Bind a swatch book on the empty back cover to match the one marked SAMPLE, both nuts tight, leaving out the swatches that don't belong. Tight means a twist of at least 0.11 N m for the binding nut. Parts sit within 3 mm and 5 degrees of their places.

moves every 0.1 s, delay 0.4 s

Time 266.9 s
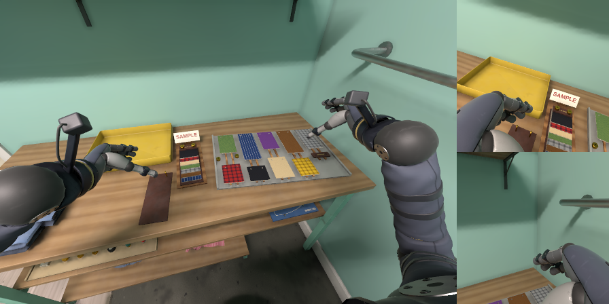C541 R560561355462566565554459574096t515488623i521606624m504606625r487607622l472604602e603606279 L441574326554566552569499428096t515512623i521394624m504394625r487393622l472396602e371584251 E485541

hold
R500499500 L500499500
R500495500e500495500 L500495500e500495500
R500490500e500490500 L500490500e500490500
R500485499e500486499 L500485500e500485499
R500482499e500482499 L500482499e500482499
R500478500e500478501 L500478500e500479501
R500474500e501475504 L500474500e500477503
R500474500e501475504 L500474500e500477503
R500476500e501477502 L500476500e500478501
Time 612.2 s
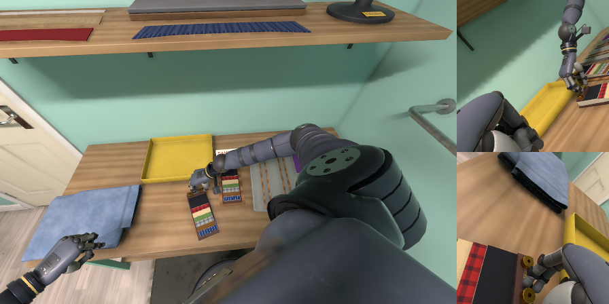C552 R463685339500600500400500499020t515530624i524565625m507565625r490540566l479539560e555595337 L396649274522587544460550423000t521456580i518452625m506456575r490460566l478462560e400606164 E458552

R500500499500536500500t500503499i499499499m500498499r500500499l500500499
R501499500501541500500t501508498i499497499m500496498r500500497l500500498
R501499500501543500500t501511497i499494498m499493497l500500497
R500500500501543500500r500500497
R499500500501543500500i499494498m499493497r500500497l501501497e479531460
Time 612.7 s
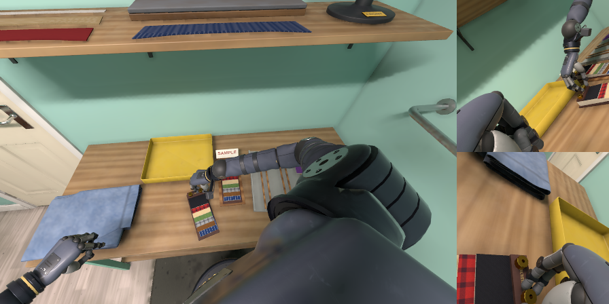C552 R463685338500600499405501530016t515531624i524561625m507563625r490540566l479539560e559602329 L396649274522587544460550423000t521456580i518452625m506456575r490460566l478462560e400606164 E458552

R499500500501543499500m500494498r500500497
R499500500500542499500r500500497l501501498
R499499500500542499500t501510497r500500497l500500498
R499500499501543499500e458514473
R499500499500543499500r500501497l500500498e458507486
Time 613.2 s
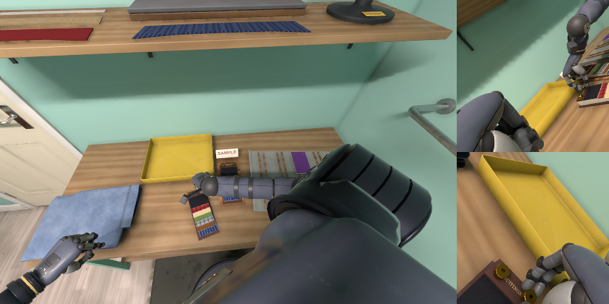C552 R463685339499600500453500588012t515533624i523560625m506561624r490540562l479539556e556620307 L396649274522587544460550423000t521456580i518452625m506456575r490460566l478462560e400606164 E458552

R499500499500541499500e458502494
R498500499500534499500
R499500499500525500500t502510497r499501499l500501499
R499500499500514500500
hold
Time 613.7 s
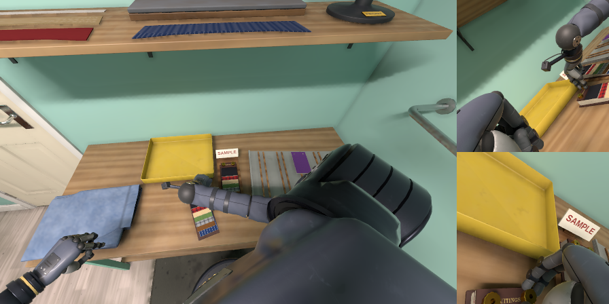C552 R463685339499600500529501596012t515533624i523560625m506561625r491540558l479540553e536629293 L396649274522587544460550423000t521456580i518452625m506456575r490460566l478462560e400606164 E458552

Rr500502499l500501499
hold
Rt501508498i499496499m500495498
R500499500t501503499i500498499m500498499r500499500
R501499500500498500500t500499500i500501500m500501500l500499501
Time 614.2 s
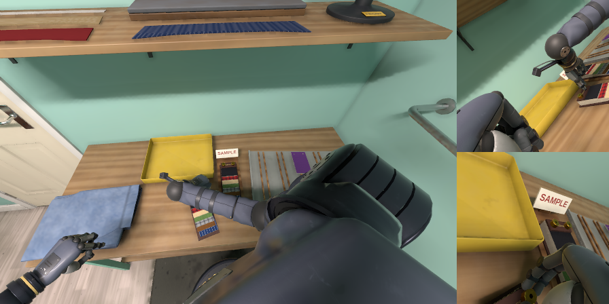C552 R463685339500600500557500582012t515534624i523560625m506561625r490542556l478541551e525629290 L396649274522587544460550423000t521456580i518452625m506456575r490460566l478462560e400606164 E458552

R501499500500490500500t500498500i500502500m500502500
R501498500500480500500t500497500i500503500m500503500
R501497501500468500500t500496500i500504500m500504500e536497515
R501498501500457500500t500493500i500507500m500506500r500499504l501499503
R502499500500452500500
R501498500500451501500r500499507l501498504e548482532
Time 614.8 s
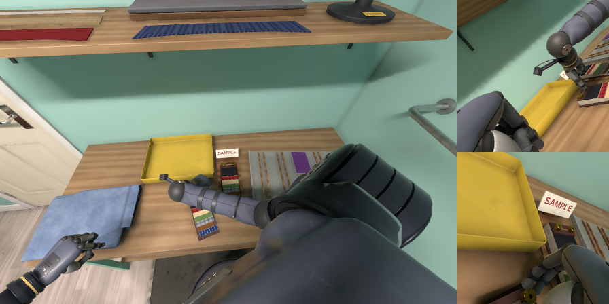C552 R463685339500600500548500588016t515532624i524562625m506564625r490542556l478541551e527629290 L396649274522587544460550423000t521456580i518452625m506456575r490460566l478462560e401606164 E458552

R501499500499450501500t500498500l500499505
R501500501499450500500i500501500r500500504
R500501501500450501500r500500502
R500501501500451501500t500502500i500498500m500497500r500500502l501500502e517462546
R500501501499453501500t500503500i500496500m500495500
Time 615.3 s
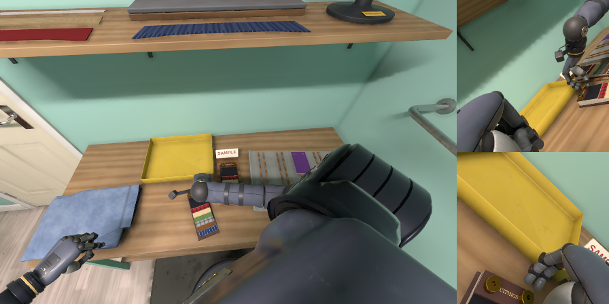C552 R463683339500600500470500595030t515525624i524569625m506570625r490540562l479539555e548624302 L396649274522587544460550423000t521456580i518452625m506456575r490460566l478462560e400606164 E458552

R501501502499456501500
R501501502499462501500t500503500i500496500m500495500
R500500503499469500500i500496500m500495500
R500500504500481500500t500502500i500496500m500495500
Rt500502501i500496500m500495500
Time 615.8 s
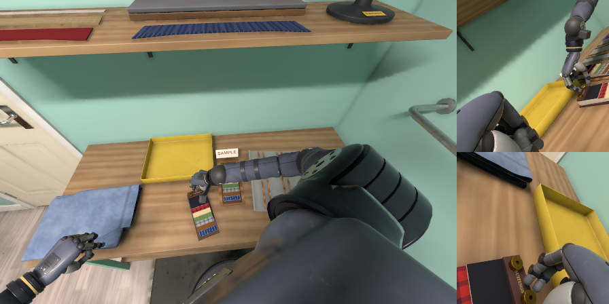C552 R463684338501600500407500537026t515526624i524567625m506566625r490540566l479539560e560607324 L396649274522587544460550423000t521456580i518452625m506456575r490460566l478462560e400606164 E458552

R501500500499504500500t500503500i500496500m500495500
R500499499499514500500t500504500i500496500m500499500
R500500498500524500500t500505500i500501500
R500500499500534500500t501502500i500499500m500497499
R500499500501540500500t501506498i499497499m500494498r500500498l500501498
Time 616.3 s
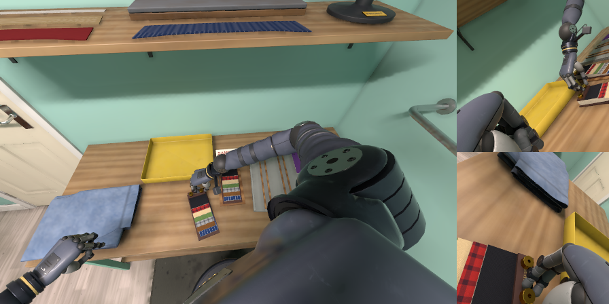C552 R464685339500600500400500500017t515529624i524562625m506560626r490540566l479539560e555593338 L396649274522587544460550423000t521456580i518452625m506456575r490460566l478462560e400606164 E458552

R500499500501542500500t502510496i499494498m500491496r500500497l500500497
R499499500501543500500t502512496i499494498m500491496l501500497
R499499500501543500500r500500497l501500497e484532461
R499499500501543500500t502512497r500500497
R498499500501543500500r500500497l500500498
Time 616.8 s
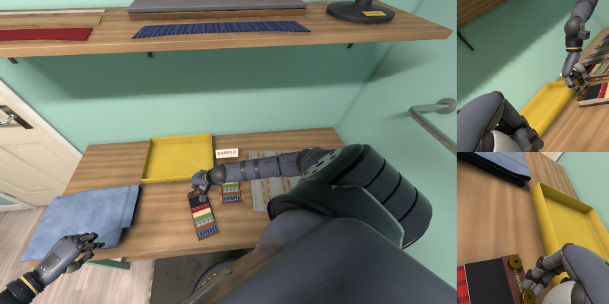C552 R464685339500600499414501552014t514531624i524560625m506559626r490540565l479539559e560606324 L396649274522587544460550423000t521456580i518452625m506456575r490460566l478462560e400606164 E458552

R498499500501543500500r500500497l500500498e464521468
R498499500500543500500
R498499500500543499500r500501497l500501498
R498499500500543499500
R498499500501538499500e458505485
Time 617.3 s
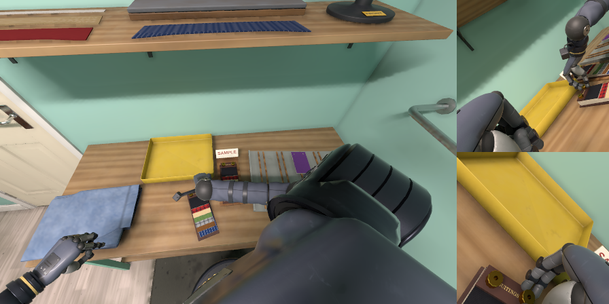C552 R464685339499600499475500597012t515531624i524559625m507558625r490540560l479539555e551623304 L396649274522587544460550423000t521456580i518452625m506456575r490460566l478462560e400606164 E458552

R498499500501530500500t502513496r499501499l500501499
R498499500500519500500
hold
R499499500500502500500r500501499l500501499
hold
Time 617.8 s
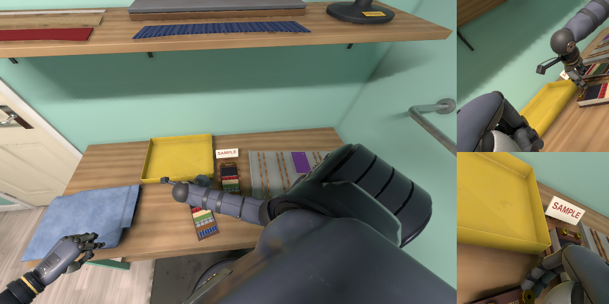C552 R464685339500600500546500589012t515531624i524559625m507558625r491541557l479540552e530629291 L396649274522587544460550423000t521456580i518452625m506456575r490460566l478462560e400606164 E458552

hold
hold
hold
R500499501
hold
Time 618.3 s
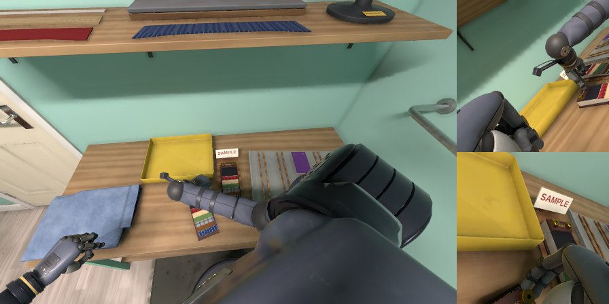C552 R463685339500600500556500583012t515532624i524559625m507558625r490542556l478542551e525629289 L396649274522587544460550423000t521456580i518452625m506456575r490460566l478462560e400606164 E458552

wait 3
R499498500t501506499i499498500m500496499
R498498500500498500500t499500500i500499500m500499500
R498497500500489500500t500499500i500501500m500501500
R500498500500479500500t500498499i500503499m500503499
R502498500500466500500t500497499i500504499m500504499e537497515
R502498500500456500500t500492500i500508500m500511500r500499502l500499501
R502498500500452500500t500494500i500508500r500497503l501497503
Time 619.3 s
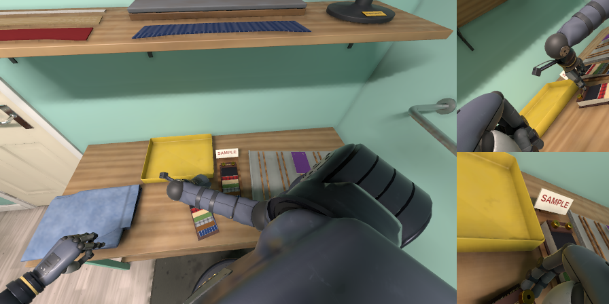C552 R463684339500600500555500583014t515530624i524560626m507559626r490542556l478542551e525629290 L396649274522587544460550423000t521456580i518452625m506456575r490460566l478462560e400606164 E458552

R501499500500451500500t500497501i500506501r500498506l501498505e547482532
R500500499500450501500r500499504l500499503
R500500500499450501500r500500503l500500502
R501501500499451501500r500500502l500500502e527466543
R501501501499452501500t500506500i500495500m499495500r500500504l501500504
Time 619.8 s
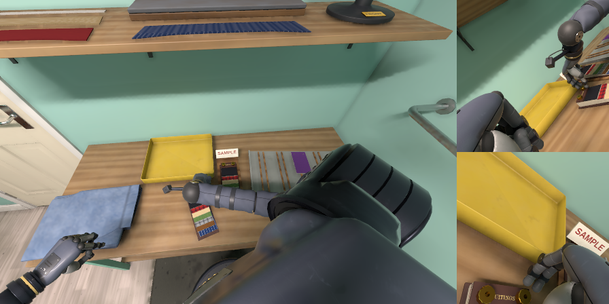C552 R463683339500600500495500600030t515523624i524568625m507569625r490541558l478540552e543626298 L396649274522587544460550423000t521456580i518452625m506456575r490460566l478462560e400606164 E458552

R501502501499454500500i500494500
R500501502499457501500t500506500i500494500m500494500
R500501502499463501500t500505500i500494500m500494500
R501501503500470501500t500505500i500494500m500499500
R501501502500481500500t500505500i499499500
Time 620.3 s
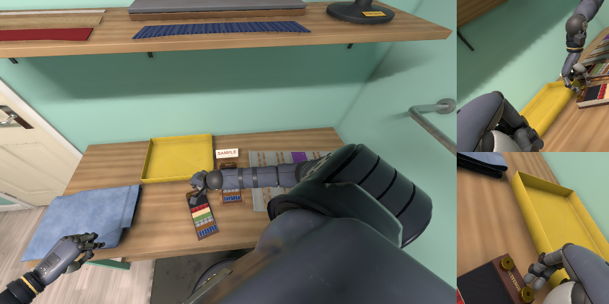C552 R463684338501600500418500557030t515524625i524569626m507570626r490540564l478539557e559611319 L396649274522587544460550423000t521456580i518452625m506456575r490460566l478462560e400606164 E458552

R501500502t500505499
R501500501499504500500t500502499i499495499m500497499
R501500500499515500500t501505498i499492498m500494498r500501498l500500499
R500500499500525500500i499491498r500500497l500500497
R500500499500534500500t502508498r500500497
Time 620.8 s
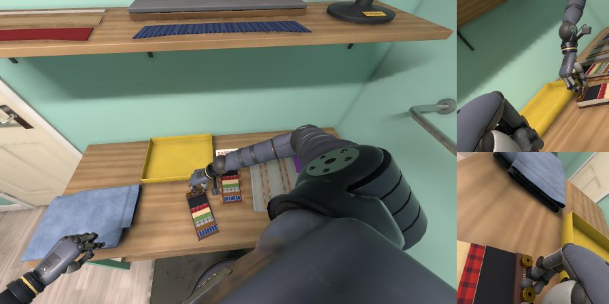C552 R463685339500600501400500500016t515533625i524563626m506564626r490540566l479539559e555595336 L396649274522587544460550423000t521456580i518452625m506456575r490460566l478462560e401606164 E458552

R500499499500540500500t502510497r500500497l501501497
R500499500501543500500t502512497i499494498m500496499r500500497e500536459
R499499500501543500500t503513496i499493497m500495498r500500497l501501498
R499499500501543500500r500500497l500500498
R499499500501543500500l500500498
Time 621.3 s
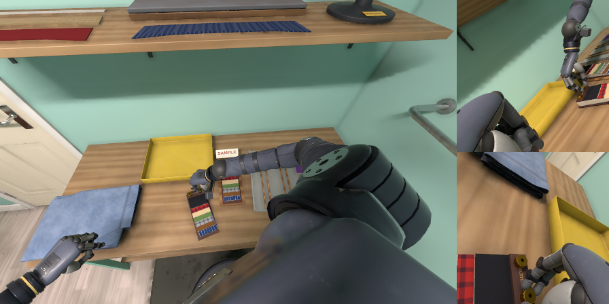C552 R463685339500600499405500532013t514533624i524560626m506562625r490540563l479539557e559603327 L396649274522587544460550423000t521456580i518452625m506456575r490460566l478462560e400606163 E458552

R499499500501543500500r500501497l500500498e469525465
R498499500501543499500
R498499500500543499500
R498499500500543500500t503512496i498492498r499501499l500501499e456513475
R498499500501543500500
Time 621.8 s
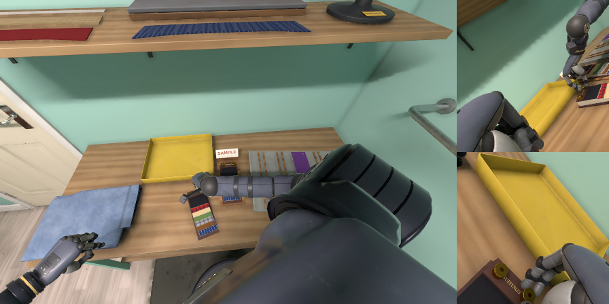C552 R463685339500600499454500589012t514534624i525561625m506562625r490540559l479540553e554621306 L396649274522587544460550423000t521456580i518452625m506456575r490460566l478462560e400606164 E458552

R498499500501539499500
R498499500500530499500r500502499l500501499
R499499499500519500500
R499499499500509500500t503510497i498493498m500497499
Rt503508498
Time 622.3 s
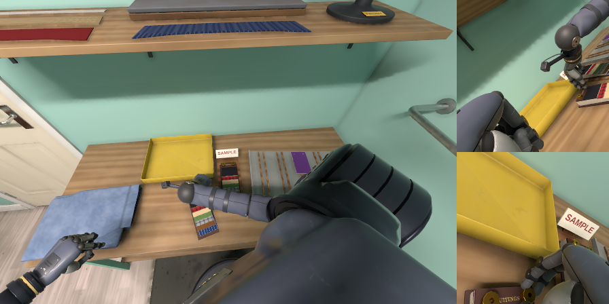C552 R463685339499600500530500595012t514534624i525561626m506561625r490542557l478541552e534629292 L396649274522587544460550423000t521456580i518452625m506456575r490460566l478462560e400606164 E458552

Ri498493498m500497499
hold
hold
hold
hold
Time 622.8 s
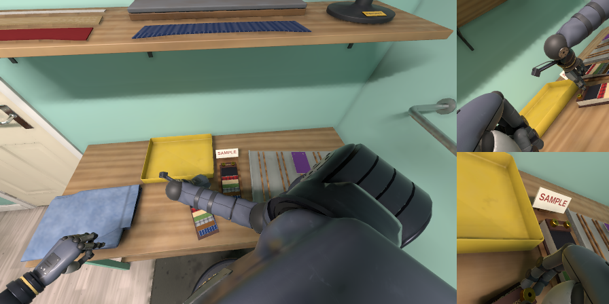C552 R463685339500600500558500581012t515534624i525561626m506562625r490543556l478542551e523629288 L396649274522587544460549423000t521456580i518452625m506456575r490460566l478462560e400606164 E458552

hold
R500500500500499500500t501504499i499496499m500499500
R500499501500497500500t499500500i500499500m500499500
R500498501500489500500t500499500i500502500m500501500e513499507
R500498501500479500500t500497500i500503500m500503500
R501498501500466500500t501497500i500504500m500504500
R502498500500456500500t500492500i500508500m500508500r500499502l500499501
R502498500500451500500i499507499m500505500r500496504l501497503e551488528
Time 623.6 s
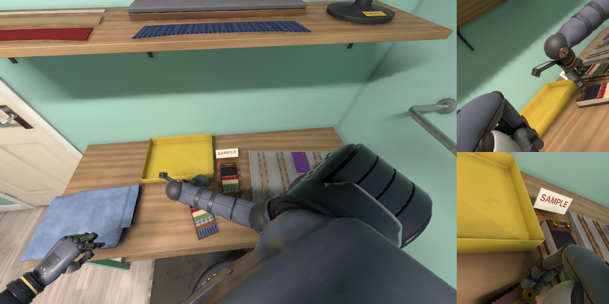C552 R463684339500600500557500582014t515533624i525562626m506562625r490543556l478542551e524629289 L396649274522587544460550423000t521456580i518452625m506456575r490460566l478462560e400606164 E458552

R501498500500450501500i499504499r500499505l500499504
R501500500499450501500r500499503l500499503
R501501500499450500500r500501504l501499505
R500501501500450500500r500500504e527466545
R500501501499451501500t500505500i500496500m500495500r500499505l501500504
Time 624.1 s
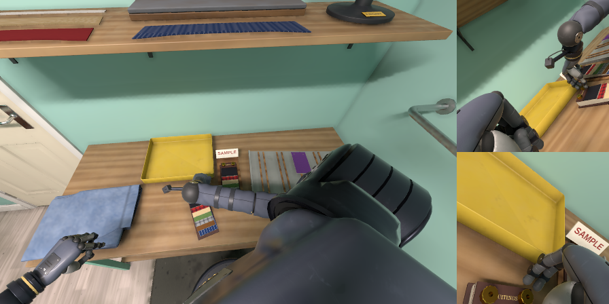C552 R463684339501600501496499600029t515526625i524569626m506570625r490542558l478541552e543626298 L396649274522587544460550423000t521456580i518452625m506456575r490460566l478462560e400606164 E458552

R501501501499454501500l500500502
R500501501499457501500t500505500i500495500m500495500
R500501502499463501500t500505500i500495500m500495500
R500500503499470501500t500504500i500495500m500495500
R501500503499481501500t500505500i500495500m500494500
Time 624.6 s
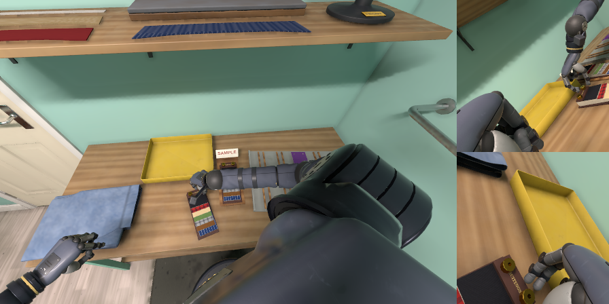C552 R463684339501600501418501558030t515525625i524570625m506569625r490541565l479539559e559611319 L396649274522587544460550423000t521456580i518452625m506456575r490460566l478462560e400606164 E458552

R501500502500492500500t500502500i500495500m500500499
R501500500500504500500t500500499i500495500m500501499
R500500499500515500500t500505498i499498499m500496498
R500500499499526500500t501510497i499497498m500493498r500500497l500501498
R500500500500535500500t502514497i499495498m500491498l501500497
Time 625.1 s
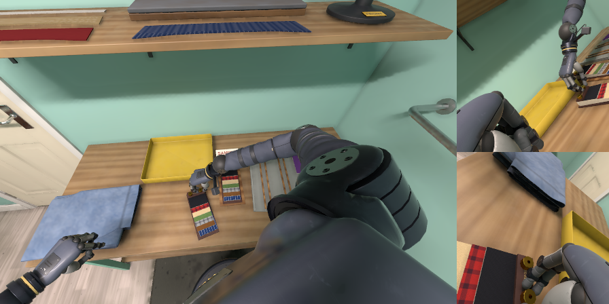C552 R463685339500600500400500501015t515532625i524562625m506562626r490540566l479539560e555595336 L396649274522587544460550423000t521456580i518452625m506456575r490460566l478462560e400606164 E458552

R500500500500541500500t502513496i499494498r500500497l501501497
R500499500501544500500m499492497r500500497l501501498e499536458
R500500500501544500500r500500497l501500498
R499500500501544500500r500500497l500500498
R499499500500545500500
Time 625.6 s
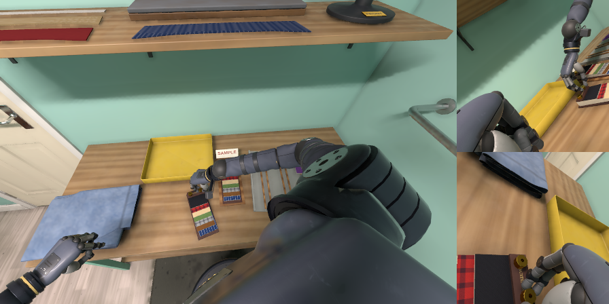C552 R463685339500600499405500532013t514533624i524560625m507561626r490540564l479539558e559604327 L396649274522587544460550423000t521456580i518452625m506456575r490460566l478462560e400606164 E458552

R499499500500545499500r500501497l500500498e466525465
R499499500501544499500
R498499500501544499500r500501498l500501498
R498499500500544500500
R498499500500544500500r499501499e452506481
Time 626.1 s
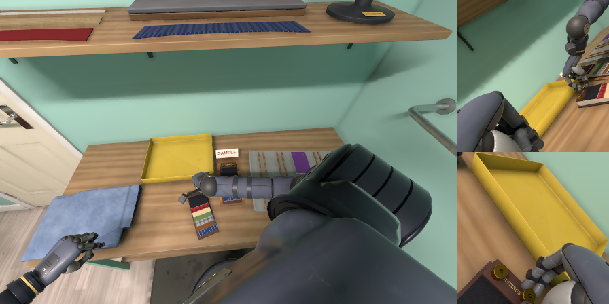C552 R463685339499600499457500590012t515533624i524560625m506560625r490540560l479540554e553621305 L396649274522587544460550423000t521456580i518452625m506456575r490460566l478462560e400606164 E458552

R499499500500540499500
R499499500500531499500r500501499l500501499
R499500500500520499500
Rt502511497r500501499
R499499499500502500500t502508498i499496499m500495498
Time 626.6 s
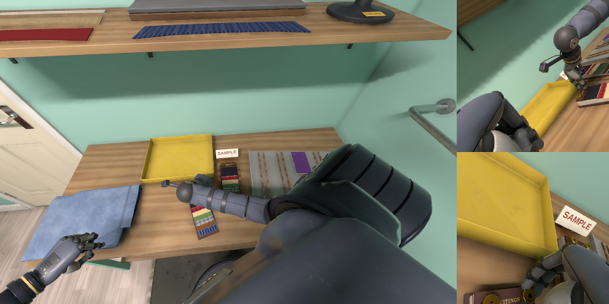C552 R463685339499600500535501594012t515534624i524560625m506560625r490541557l478541552e532629291 L396649274522587544460550423000t521456580i518452625m506456575r490460566l478462560e400606164 E458552

hold
hold
hold
R500499500t500504499i499498499m500497499
R500499501500497500500t500499500i500499500m500499500
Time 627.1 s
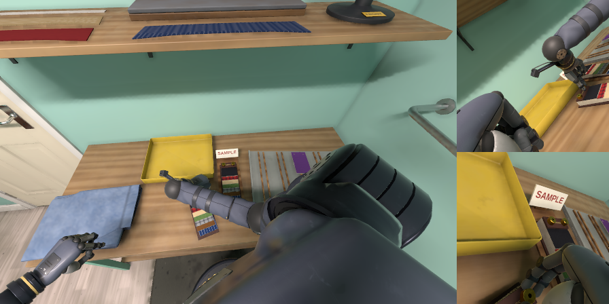C552 R463685339500600500562500578012t515533624i524561625m506560625r490542556l478542551e521629288 L396649274522587544460550423000t521456580i518452625m506456575r490460566l478462560e400606164 E458552

R500498501500489500500t500499500i500501500m500501500
R500498500500478500500t500498500i500503500m500503500
R501498500501465500500t500497500i500505500m500504500e540500514
R502498500500455500500t500492500i500508500m500508500r500499502l500499501
R502498500500450500500t500493500r500497503l501498505
R501499500500449501500r500499506l500499503e551483532
